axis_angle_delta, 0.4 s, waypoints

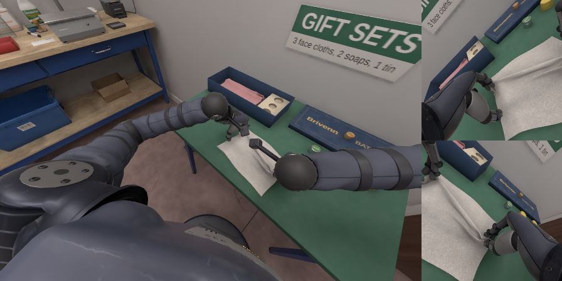R 387 -106 38, 0 -1 -100, 92 -40 0, 1, tips 18 35 125, 26 51 126, 8 51 124, -10 43 56, -22 41 51. L 483 80 44, 1 0 -100, -89 46 -1, 56, tips 15 -11 124, 24 -83 126, 6 -82 126, -10 -40 66, -22 -40 59. Base. Camera 116 30 496, 53 24 -81, 41 -91 0

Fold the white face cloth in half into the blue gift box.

right position: 0.0 0.0 0.0; gripper: 0.0; thumb: 0.1 3.4 -1.5; index: -0.8 -1.8 -0.9; middle: -0.4 -1.3 -0.7; ring: 0.0 0.0 0.0; little: 0.1 0.0 0.0
left position: 0.0 0.0 0.2; rotation: -0.16 -0.53 0.83 0.4; thumb: 0.0 0.1 0.1; index: -0.3 0.0 -0.1; middle: 0.1 0.0 -0.1; ring: 0.0 0.0 0.0; little: 0.0 0.0 0.0
base: 0.0 0.0 0.0
